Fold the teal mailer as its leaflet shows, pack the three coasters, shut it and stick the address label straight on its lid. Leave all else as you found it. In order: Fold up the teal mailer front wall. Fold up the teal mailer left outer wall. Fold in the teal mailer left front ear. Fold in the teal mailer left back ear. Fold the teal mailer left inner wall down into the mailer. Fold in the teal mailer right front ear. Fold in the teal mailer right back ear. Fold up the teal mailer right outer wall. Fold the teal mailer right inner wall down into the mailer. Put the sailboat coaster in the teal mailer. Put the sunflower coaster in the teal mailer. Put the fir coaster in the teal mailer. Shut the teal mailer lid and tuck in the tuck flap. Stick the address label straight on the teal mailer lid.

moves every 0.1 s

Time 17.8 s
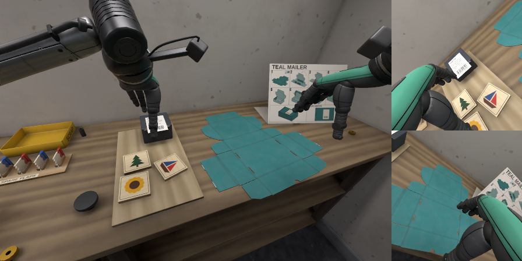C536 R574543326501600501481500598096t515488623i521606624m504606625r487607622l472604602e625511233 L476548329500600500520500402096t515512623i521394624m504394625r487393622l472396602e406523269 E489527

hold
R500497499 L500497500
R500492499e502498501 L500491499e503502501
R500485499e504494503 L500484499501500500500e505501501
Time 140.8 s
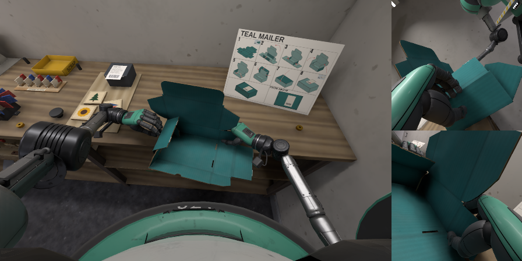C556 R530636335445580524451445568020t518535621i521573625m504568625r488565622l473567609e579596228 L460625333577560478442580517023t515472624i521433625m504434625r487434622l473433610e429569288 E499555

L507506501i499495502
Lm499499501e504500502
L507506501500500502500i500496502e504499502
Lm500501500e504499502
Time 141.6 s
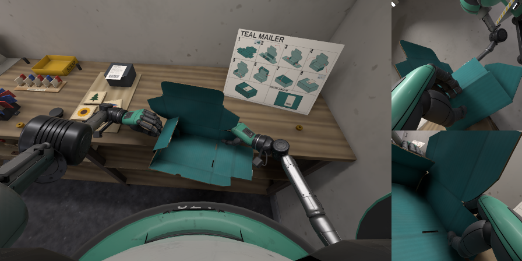C556 R530636335445580524451445568020t518535621i521573625m504568625r488565622l473567609e579596228 L460625333576561478442580517023t515472624i521433626m504435625r487434622l473433610e430567290 E499555

L507506502500494501500i501498500e484542460
R498507500500499500500 L504503500500492501500e482541454
L504500499500491501500i500501501e488530462
L502499499500489501500i500500501
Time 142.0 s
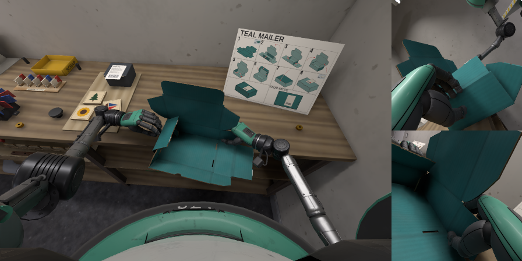C556 R530635335445580524450445567020t518536621i520573625m504568625r488565622l473567609e579596228 L460625333578561485440579511022t515472624i522434626m504435625r487434622l473433610e424580275 E499555

L499497498500486501500i499500501
L494495496500485502500
L489494494500485503500
L484494494500486503500
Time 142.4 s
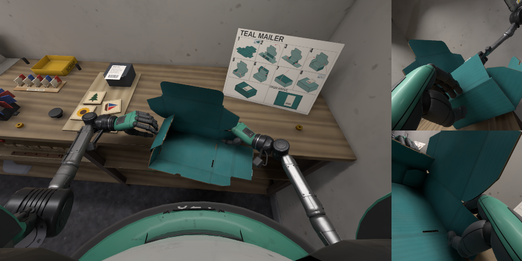C556 R529636335444580524450445567020t518536621i521573625m504568625r488565622l473567609e579596228 L457623331577564501436577498022t515472624i521434626m504435625r487434622l473433610e419589259 E499555

L482497497500487504500
L480499501500488504500i500500499
L478501504499489505500i500501499
L481502504499492504500
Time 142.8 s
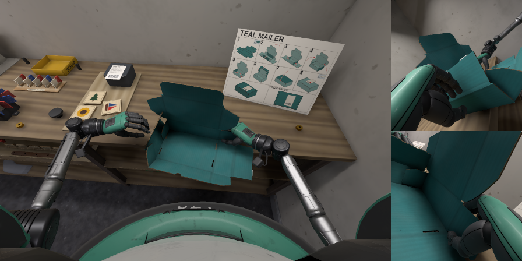C556 R529636335445580524450445567020t518536621i521573625m504568625r488565622l473567609e579596228 L448622332571569513432573487022t515472624i521434625m504435625r487434622l473433610e414590249 E499555

L489502503500496502500
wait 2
L501500501
R497506501
R497503501
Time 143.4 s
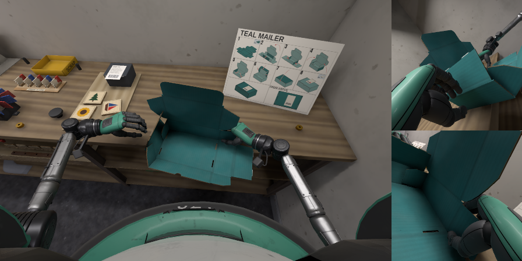C556 R529636335445580524450445567020t518536621i521573625m504568625r488565622l473567609e579596228 L447622332571569515432572486022t515472624i521434625m504435625r487434622l473433610e413590247 E499555

R497502504500499500500
R497503509500497500500
R498503513500495500500
R498503514499494500500
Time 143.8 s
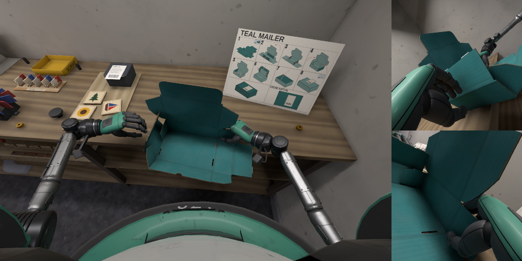C556 R529635337444580522448445565021t519535622i521572625m504568625r488565622l473567609e579596232 L447622332571569515432572486022t515472624i521434625m504435625r487434622l473433610e414590247 E499555

R499503515499495500500
R499503515500495500500
R500503512500496500500
R500503507
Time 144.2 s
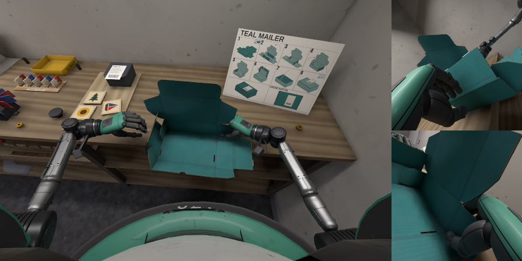C556 R528635342442580517443445561021t520534622i521572625m504568625r488565622l473567609e579596240 L447623332571569515432572486022t515472624i521434625m504435625r487434622l473433610e414590247 E499555

hold
hold
R500503507500499499500
R500503514
